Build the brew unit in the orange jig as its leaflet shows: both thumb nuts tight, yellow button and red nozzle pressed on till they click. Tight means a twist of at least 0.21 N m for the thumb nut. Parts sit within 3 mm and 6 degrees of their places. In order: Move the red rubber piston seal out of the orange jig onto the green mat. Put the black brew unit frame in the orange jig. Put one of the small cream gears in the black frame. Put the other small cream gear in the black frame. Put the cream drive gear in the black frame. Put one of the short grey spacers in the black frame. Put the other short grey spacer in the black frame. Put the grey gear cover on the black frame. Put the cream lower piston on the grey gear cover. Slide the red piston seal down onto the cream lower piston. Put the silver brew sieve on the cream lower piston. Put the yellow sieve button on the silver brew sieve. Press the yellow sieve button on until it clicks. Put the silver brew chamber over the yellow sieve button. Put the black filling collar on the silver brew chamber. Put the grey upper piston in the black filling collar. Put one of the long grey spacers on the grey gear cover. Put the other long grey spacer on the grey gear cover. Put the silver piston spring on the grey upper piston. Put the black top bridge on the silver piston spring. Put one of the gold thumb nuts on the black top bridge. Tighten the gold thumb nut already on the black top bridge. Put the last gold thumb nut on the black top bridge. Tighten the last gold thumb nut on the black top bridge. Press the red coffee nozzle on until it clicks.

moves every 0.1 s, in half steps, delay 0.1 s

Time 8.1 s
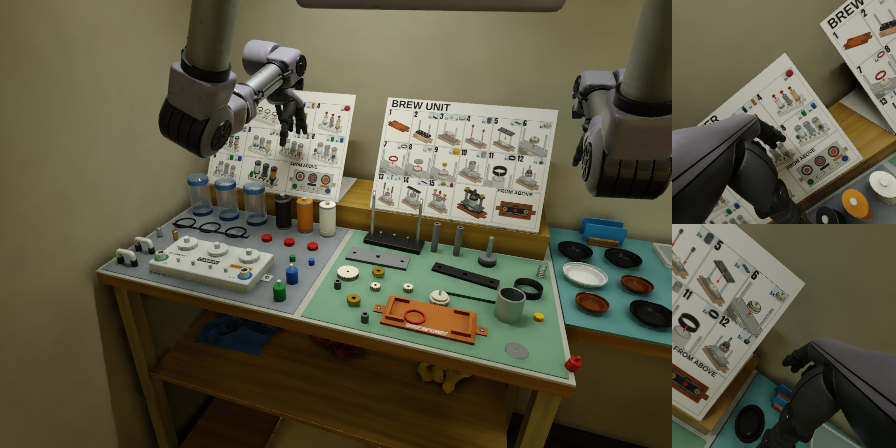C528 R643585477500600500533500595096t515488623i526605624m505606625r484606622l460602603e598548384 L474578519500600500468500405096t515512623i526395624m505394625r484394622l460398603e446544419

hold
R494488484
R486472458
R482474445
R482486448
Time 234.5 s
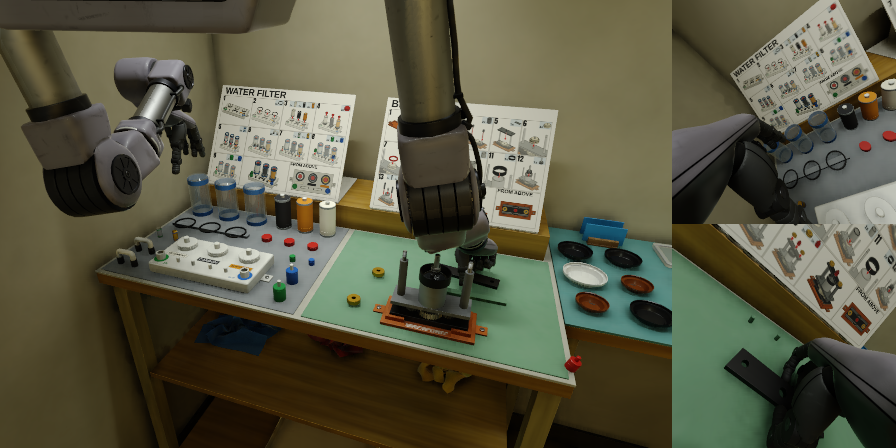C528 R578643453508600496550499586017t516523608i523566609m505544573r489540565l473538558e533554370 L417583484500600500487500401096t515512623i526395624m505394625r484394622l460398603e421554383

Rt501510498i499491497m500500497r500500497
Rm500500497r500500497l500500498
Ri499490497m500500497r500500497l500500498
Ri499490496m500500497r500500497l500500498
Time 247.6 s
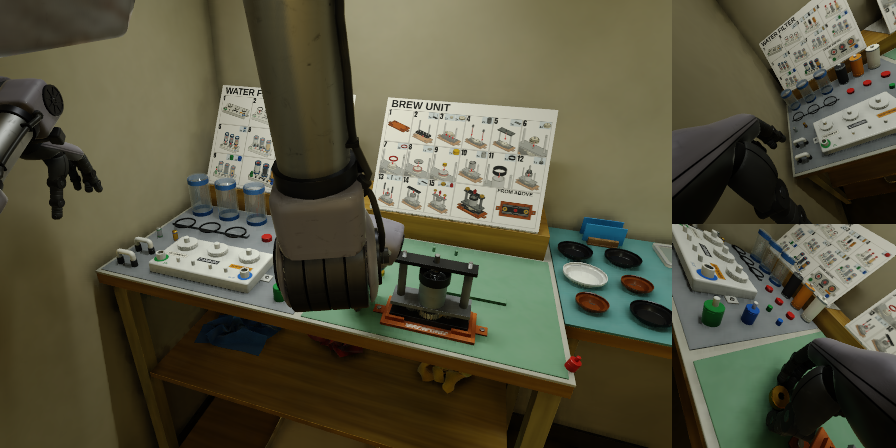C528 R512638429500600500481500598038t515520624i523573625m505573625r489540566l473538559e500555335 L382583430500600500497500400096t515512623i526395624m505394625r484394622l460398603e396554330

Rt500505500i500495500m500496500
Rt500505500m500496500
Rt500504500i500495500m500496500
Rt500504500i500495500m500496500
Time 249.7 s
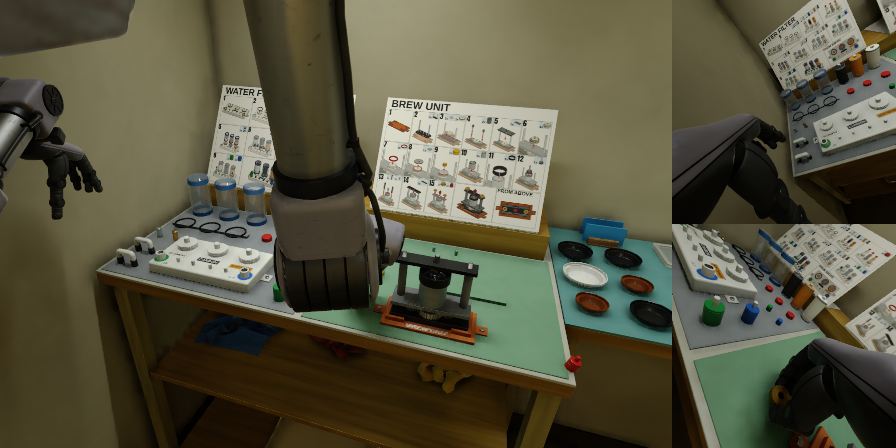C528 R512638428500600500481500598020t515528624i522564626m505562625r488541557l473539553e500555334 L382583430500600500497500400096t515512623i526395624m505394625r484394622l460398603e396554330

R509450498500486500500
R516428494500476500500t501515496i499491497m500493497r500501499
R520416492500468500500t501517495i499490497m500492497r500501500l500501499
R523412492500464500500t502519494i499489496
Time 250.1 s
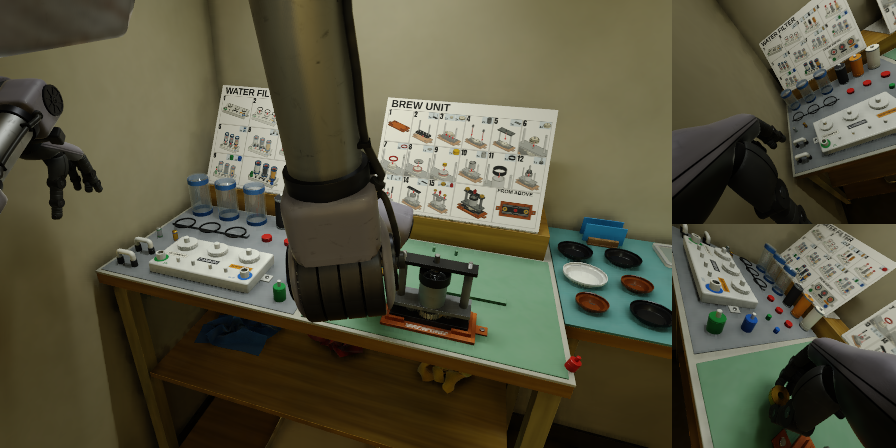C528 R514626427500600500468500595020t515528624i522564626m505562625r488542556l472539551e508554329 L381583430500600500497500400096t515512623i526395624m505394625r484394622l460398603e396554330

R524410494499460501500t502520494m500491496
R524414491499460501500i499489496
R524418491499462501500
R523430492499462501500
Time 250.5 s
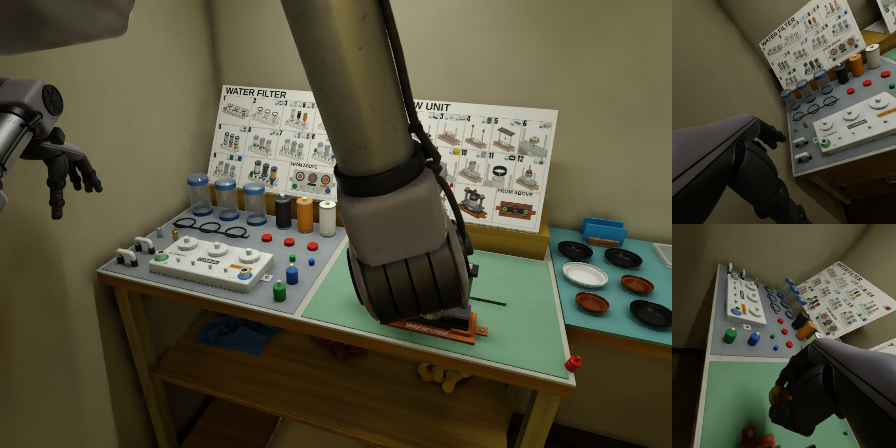C528 R519607426501600500442500582020t515528624i522563625m505561624r488543556l472540551e523549328 L382583430500600500497500400096t515512623i526395624m505394625r484394622l460398603e396554330

R524440494499462501500
R526454493499462501500
R524468491500462503500
R523478492500462503500
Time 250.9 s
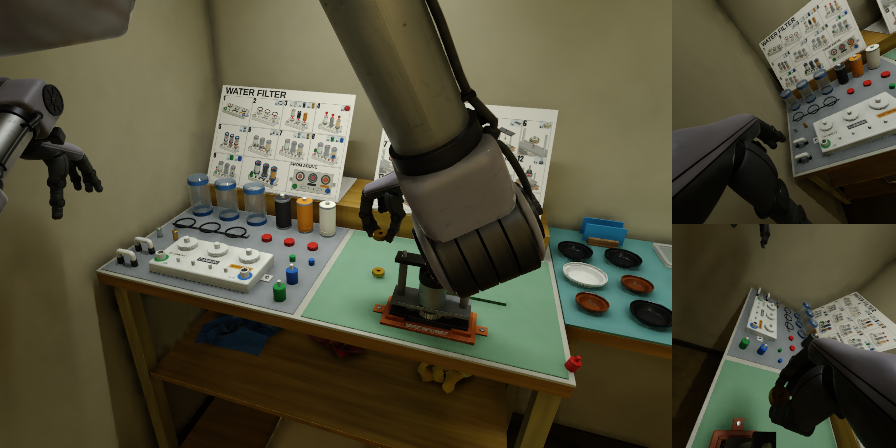C528 R524595424501600500422501562020t515528624i522563625m505561624r488543556l472540551e536543331 L382583430500600500497500400096t515512623i526395624m505394625r484394622l460398603e396554330

R524488494499462501500
R524498494499462501500t502517495i499490497m500493497
R524506491500462500500t501515496i499492498m500494498
R523508490500462500500t501514496m500495498
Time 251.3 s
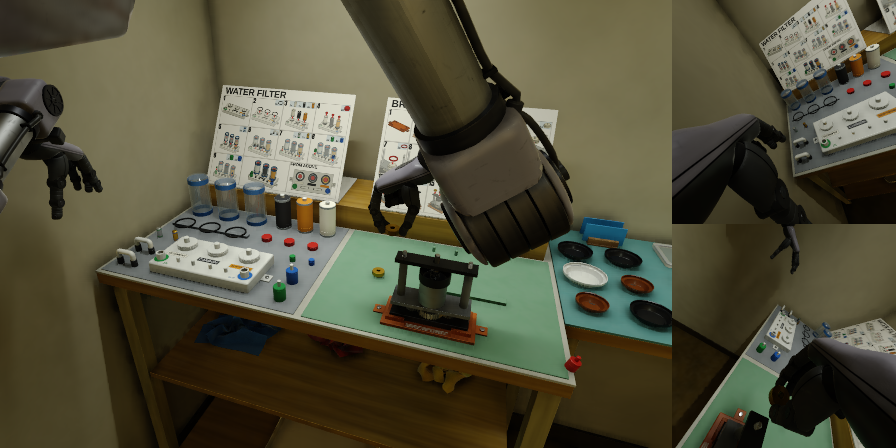C528 R529593422500600500407500537020t515528624i522563625m505561624r488543556l472540551e539540338 L382583430500600500497500400096t515512623i526395624m505394625r484394622l460398603e396554330

R523510492499462499500
R520520495499468499500t501515496i499491497m500494497
R514528495500474500500t501514496
R507518496499486501500t502516496i499490497m500493497
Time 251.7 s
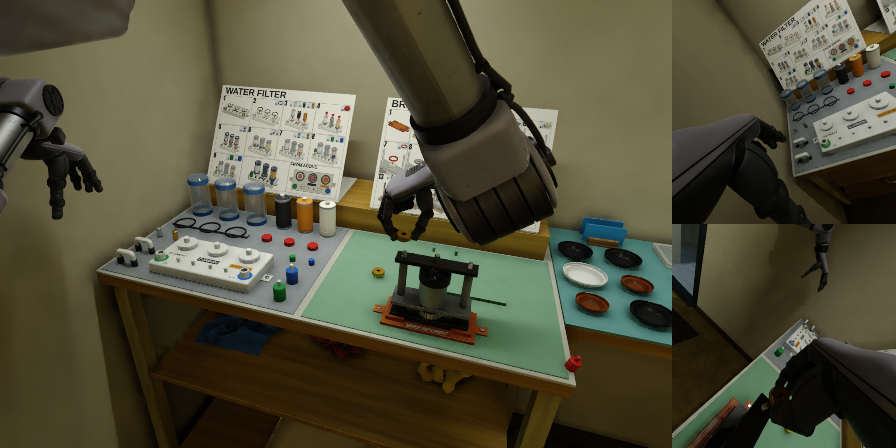C528 R534597420500600500401500512020t515528624i522564625m505562625r488543556l472540551e538540345 L382583430500600500497500400096t515512623i526395624m505394625r484394622l460398603e396554330

R504506499t502514496i499492497m500494498
hold
hold
R497506500503500497500t501514496i499492498
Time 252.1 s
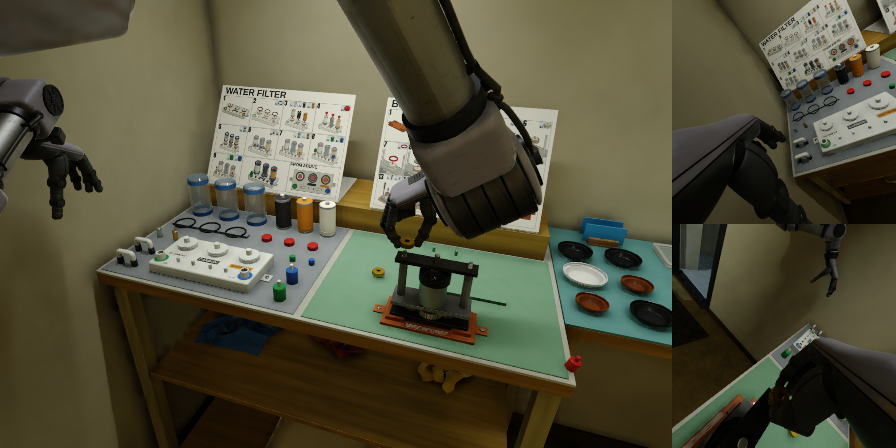C528 R535599420500600500400500507020t515528624i522564625m505562625r488543556l472540551e537540346 L382583430500600500497500400096t515512623i526395624m505394625r484394622l460398603e396554330

R497512500
R497514500501502499500
R500510500
R501506499
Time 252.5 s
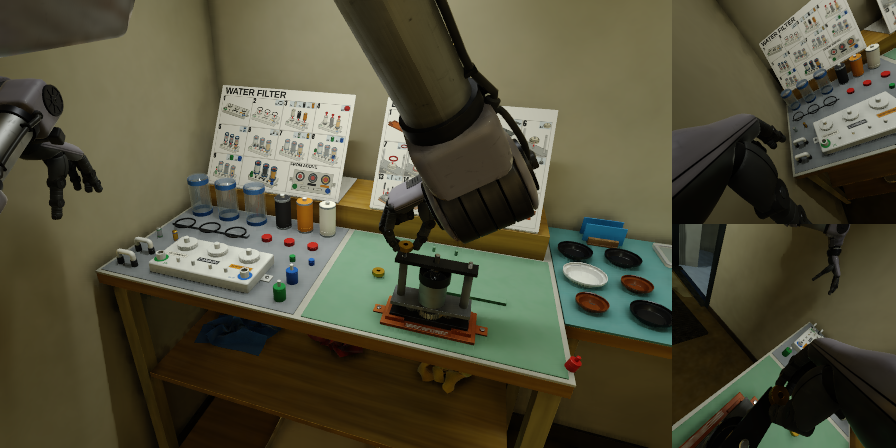C528 R534601420501600501400501508020t515528624i522564625m505562625r488543556l472540551e536540345 L381583430500600500497500400096t515512623i526395624m505394625r484394622l460398603e396554330

hold
R500500500
hold
Rt501513497
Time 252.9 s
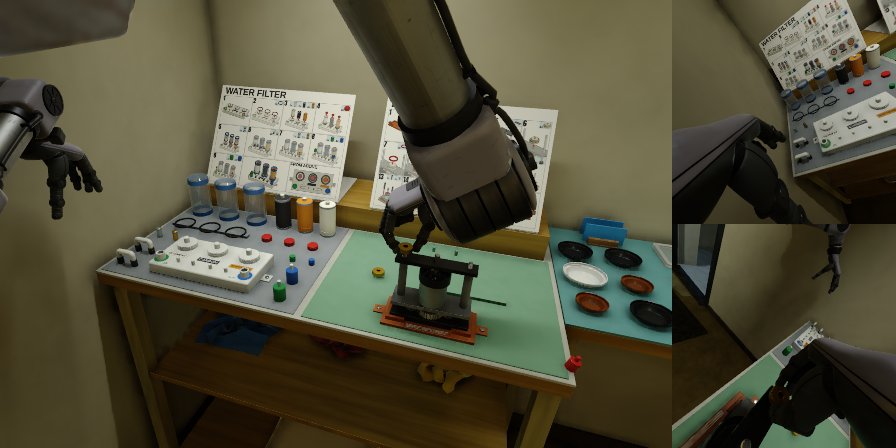C528 R534601420501600501400501508020t515528624i522564625m505562625r488543556l472540551e536541345 L381583430500600500497500400096t515512623i526395624m505394625r484394622l460398603e396554330

R501504499t501512497m500495498
R503506500499500501500t500508498i500494498m500496498
R503504500t500503500i500498500m500499500
R503500500499500501500t500501500i500499500m500499500
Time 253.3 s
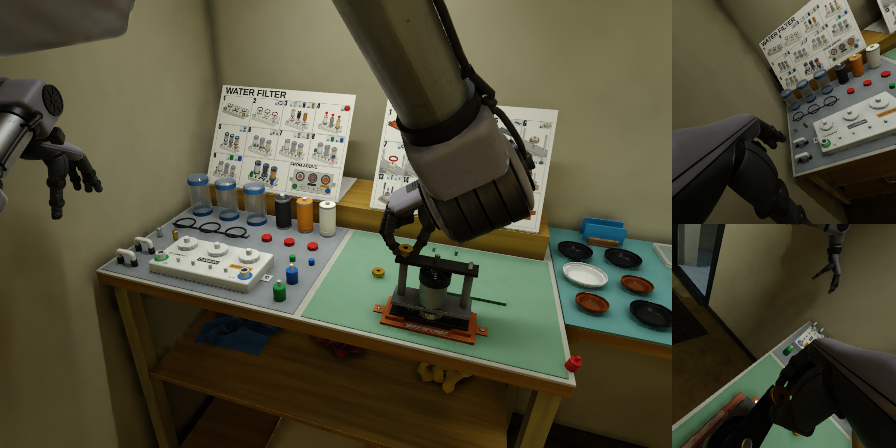C528 R535602420500600501400500508021t515527624i522564625m505562625r488543556l472540551e535541346 L381583430500600500497500400096t515512623i526395624m505394625r484394622l460398603e396554330

Ri500499500
hold
hold
R501500499499544499500
R501502499499590499500
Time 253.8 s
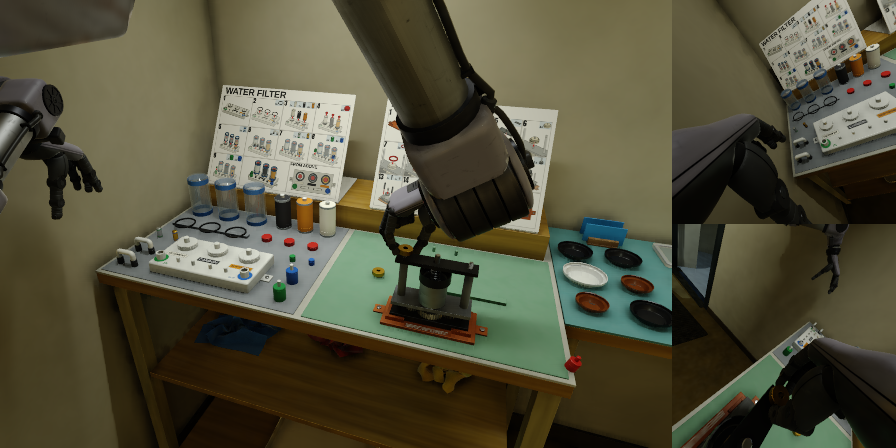C528 R535602420500600500401500512023t515527624i522565626m505563626r488543556l472540551e537540343 L381583430500600500497500400096t515512623i526395624m505394625r484394622l460398603e396554330

R499502496500608500500i500497499m500497499
R499500499503610500500t501502499
R499502499503612500500t501502499m500496498
R499502499503610500500t501503499i500497499m500495498
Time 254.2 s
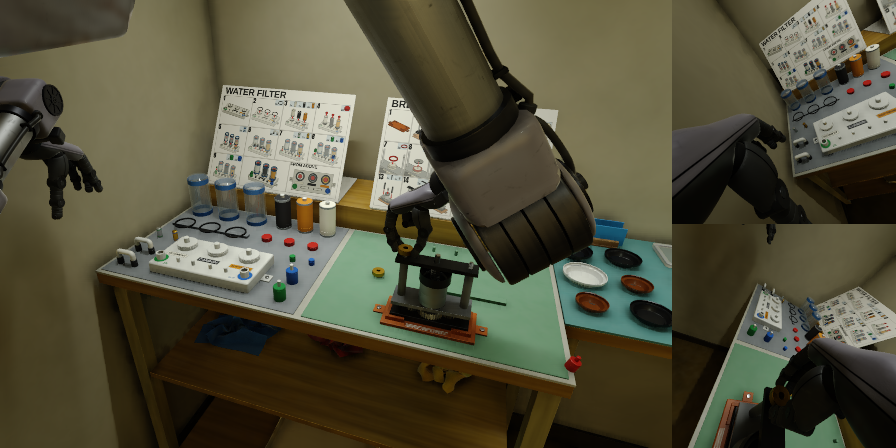C528 R535602420500600499440501580022t515527624i522565625m505564626r488543556l472540551e538542322 L381583430500600500497500400096t515512623i526395624m505394625r484394622l460398603e396554330

R499500499501610499500t500504499m500497499r500497510l501497509
R499500499501610499500t500509499i500496499m500496499r500498508l501498507
R497500500501608499500t501514497i499494498m500494498r500500503l500500503
R499500501500610497500t501514496i499493498m500493497r500500497l500500498
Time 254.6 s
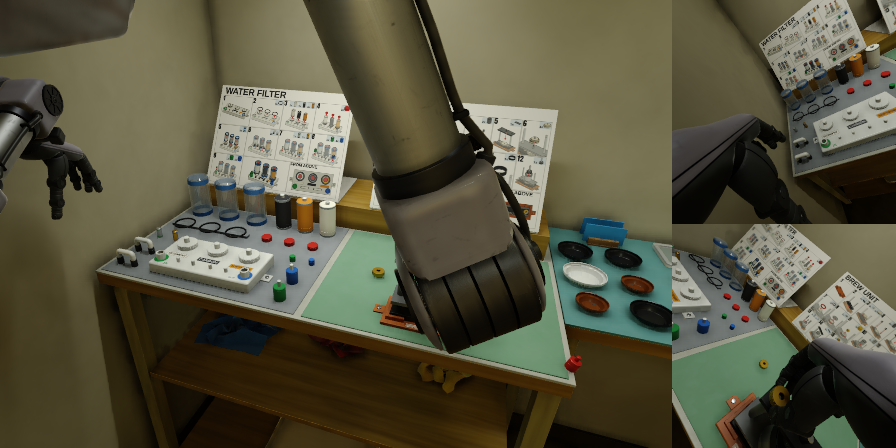C528 R535603420499600499518501598021t515528624i522564625m505563625r489540564l473538557e518551316 L381583430500600500497500400096t515512623i526395624m505394625r484394622l460398603e396554330

R499500501500610497500t502512497r500500497l500500498
R497500503500610497500t501510498i500495499m500495498r500500497l500500498
R497500503500610497500t502509498r500501497l500500498
R497500503500610497500t502508498i500496499l500501498
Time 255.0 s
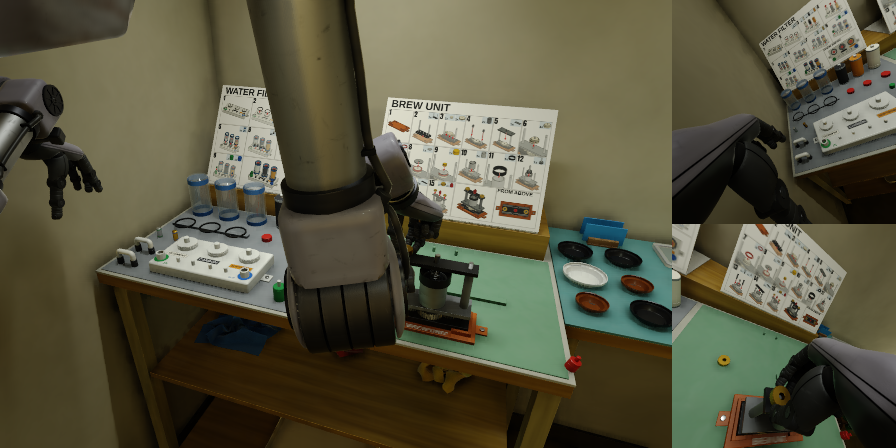C528 R535603420499600500584501555021t514528624i522564625m505563625r488541559l473538555e498556328 L382583430500600500497500400096t515512623i526395624m505394625r484394622l460398603e396554330

R498500504499612499500t502507498i500497499m500496499r500501498l500501498
R498500504499608499500t502506499
R498500504499608499500l500501499
R499500501499604499500t502507499
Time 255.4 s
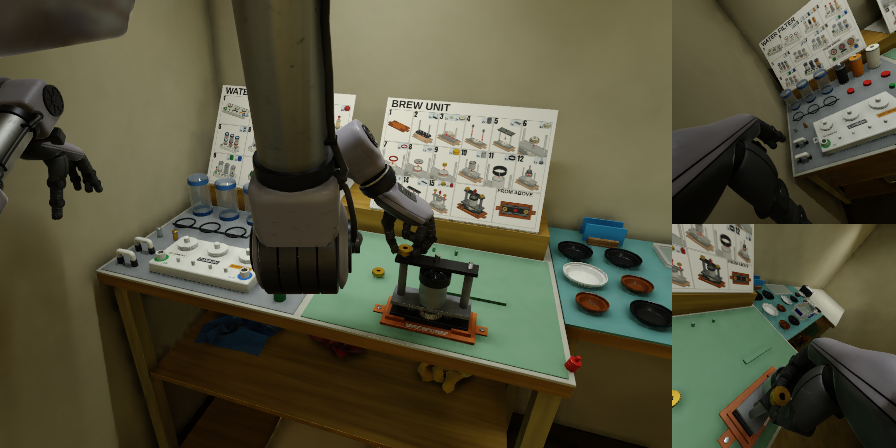C528 R535603420500600501597500475021t514528624i522564625m505564625r488542557l472539552e493553349 L382583430500600500497500400096t515512623i526395624m505394625r484394622l460398603e396554330

R499498501497562500500
R499498501499522501500
R499500501t501506499
Rt501505499i500497500m500496499r500500501l500500501
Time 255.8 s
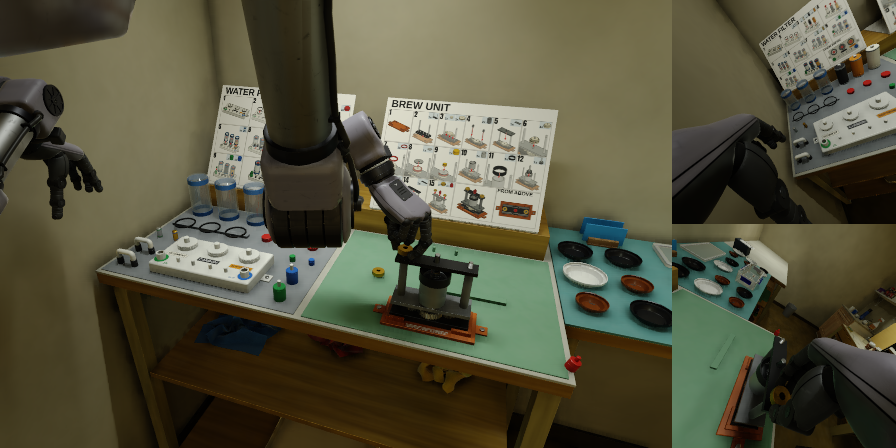C528 R535603420500600500580500440021t515528624i522564625m505564626r488542557l472540552e495551356 L382583430500600500497500400096t515512623i526395624m505394625r484394622l460398603e396554330

Rt501503499i500498500m500497499
Rt500501500i500499500m500499500l500499500
R499500501500492500500t500499500i500500499m500500499r500500499l500500499
R499502501500454500500i500501500m500501500
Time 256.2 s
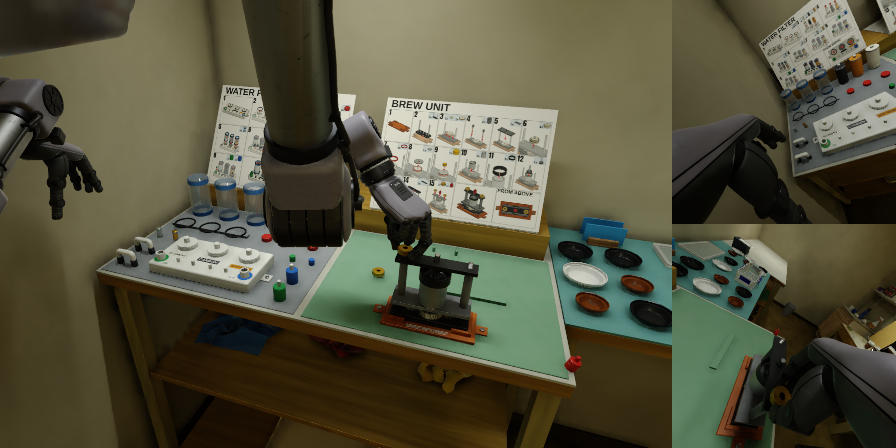C528 R535602420500600500582500442023t515527624i522565625m505565626r488542558l472539552e494551356 L382583430500600500497500400096t515512623i526395624m505394625r484394622l460398603e396554330

R497502500500414500500t500499500i500501500
R497502497500398500500m500501500
R499500499500392500500t500497500i500503500m500503500
R500498500501390499500t500497500i500503500m500504500
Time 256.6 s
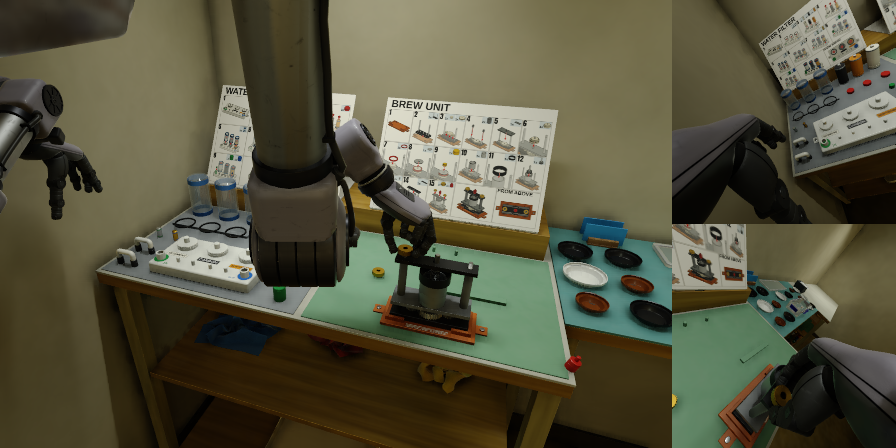C528 R534603420500600499600501510026t515526624i522567625m505567626r488542557l472540552e494555338 L381583430500600500497500400096t515512623i526395624m505394625r484394622l460398603e396554330

R500500497503392500500r500500501l500500501
R500500497501392501500r500499505l500499504
R501498499501388501500r500498506l501498505
R501498499501390501500m500500499r500499506l500498505
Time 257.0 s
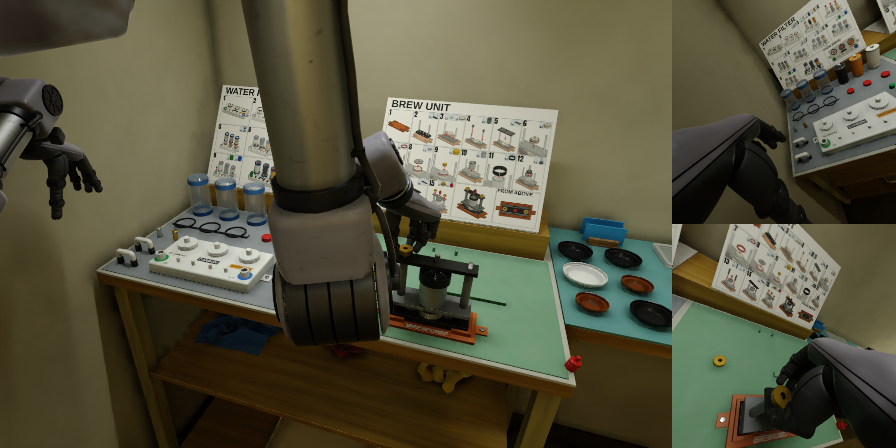C528 R534603420500600499561501579031t515524624i522569626m505570626r489541561l473539555e506554321 L381583430500600500497500400096t515512623i526395624m505394625r484394622l460398603e396554330

R501500499501390501500r500499504l500499504
R501500499503392503500r500500503
R501498499503390503500
R503498497500390503500
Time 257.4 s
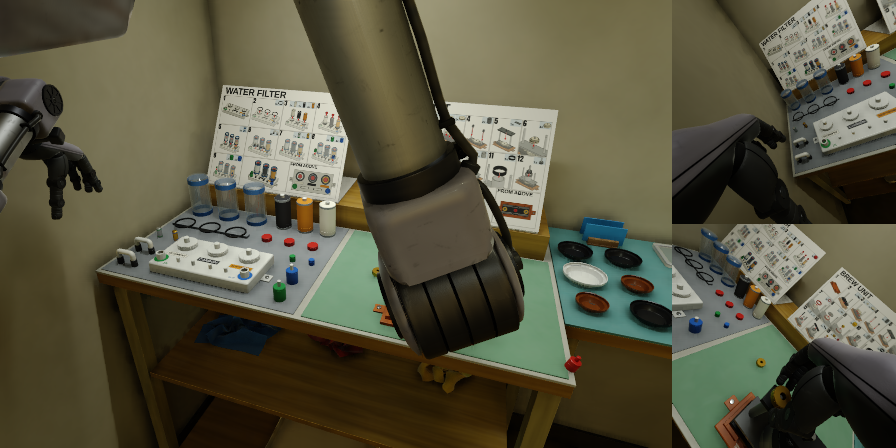C528 R534603420501600500483501599031t515524624i522569626m505570625r489540566l473538559e529546317 L382583430500600500497500400096t515512623i526395624m505394625r484394622l460398603e396554330

R503498500500392503500
R501498501500392503500
R501498501500390503500
R501496501498392504500
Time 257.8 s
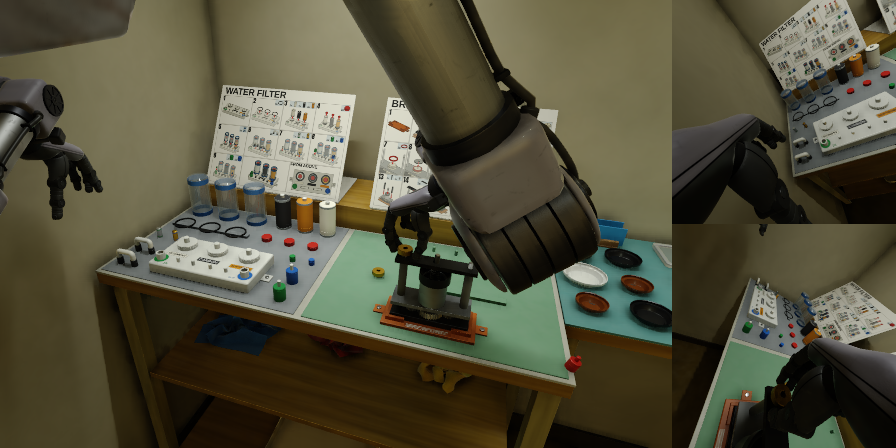C528 R535603420501600501417501555031t515524624i522569626m505570625r489540566l473538559e540540331 L382583430500600500497500400096t515512623i526395624m505394625r484394622l460398603e396554330

R501496501497390503500t500502500i500497500m500499500
R500498503499392501500t500505500i500495500m500495500
R499498501499398501500t500505500
R500498500497434500500t500501500i500498499m500499500
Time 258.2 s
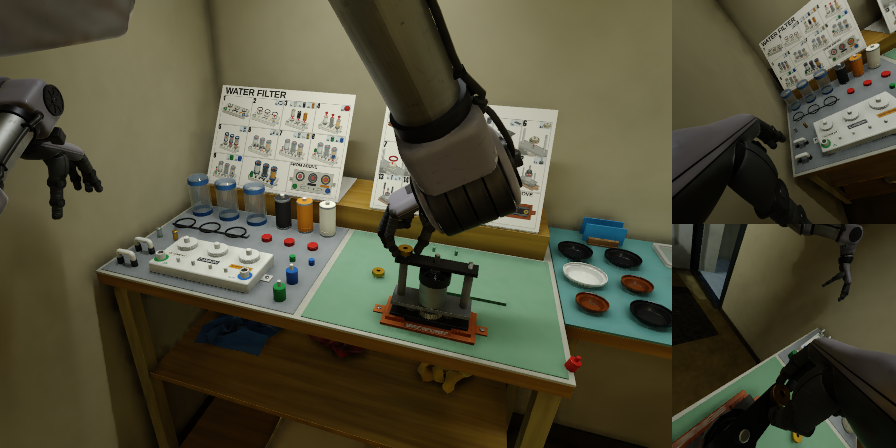C528 R535603420500600502402500478024t515527624i522567626m505566625r489540566l473538559e531540355 L381583430500600500497500400096t515512623i526395624m505394625r484394622l460398603e396554330

R500498500496484498500t501503499i500496499m500500499
R501500499496540498500t501508498i500494499m500498499r500500497l500500498
R501500499499584499500t501507498i500495499m500498499
R500500497500602500500t501505499m500499500r500500497l500500497
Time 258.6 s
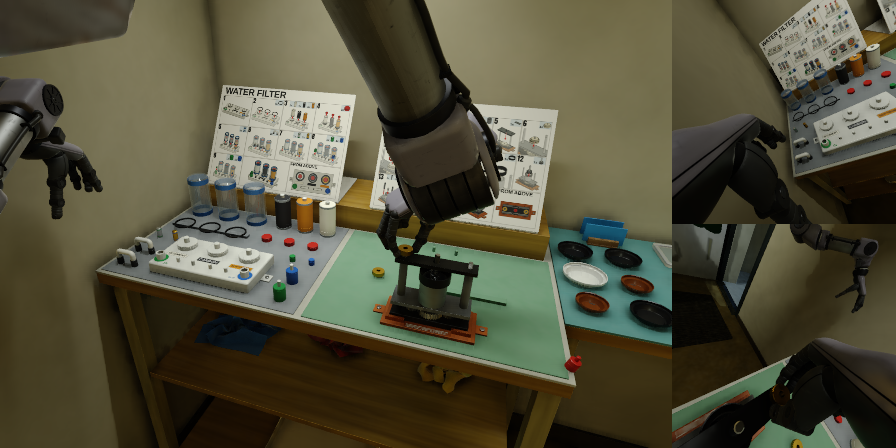C528 R535603420501600500400501500022t515529624i522566626m505566624r489540563l473538558e534541349 L381583430500600500497500400096t515512623i526395624m505394625r484394622l460398603e396554330

R500500497501606501500t501505499r500500497
R500500500501606501500t501506498i500494498m500497499l500500498
R499500499501606501500t501508498r500500497l500500498
R499500499503606500500t501509497i499493498m500496498r500501497l500500498
